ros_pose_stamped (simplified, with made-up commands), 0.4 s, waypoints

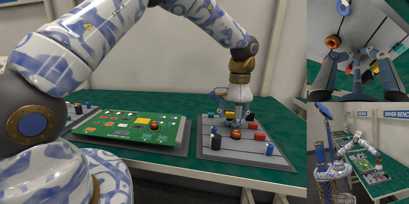R 572 -180 32, 0 1 -100, 92 38 1, 13, tips 0 -9 143, 15 6 146, -16 6 146. Base. Camera 10 -267 299, 75 58 -33, 60 -80 -4
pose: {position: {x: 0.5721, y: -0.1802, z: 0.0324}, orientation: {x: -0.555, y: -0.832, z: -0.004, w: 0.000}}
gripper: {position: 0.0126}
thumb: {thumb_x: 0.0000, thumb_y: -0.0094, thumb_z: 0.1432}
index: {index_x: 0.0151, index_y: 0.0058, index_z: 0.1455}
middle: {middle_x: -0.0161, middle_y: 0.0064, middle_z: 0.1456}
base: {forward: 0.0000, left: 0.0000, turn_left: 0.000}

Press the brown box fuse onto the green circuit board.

pose: {position: {x: 0.5680, y: -0.1744, z: 0.0537}, orientation: {x: -0.555, y: -0.832, z: -0.004, w: 0.000}}
gripper: {position: 0.0000}
thumb: {thumb_x: 0.0000, thumb_y: -0.0069, thumb_z: 0.1417}
index: {index_x: 0.0001, index_y: -0.0002, index_z: 0.1385}
middle: {middle_x: -0.0016, middle_y: 0.0009, middle_z: 0.1386}
base: {forward: -0.0002, left: -0.0001, turn_left: 0.000}
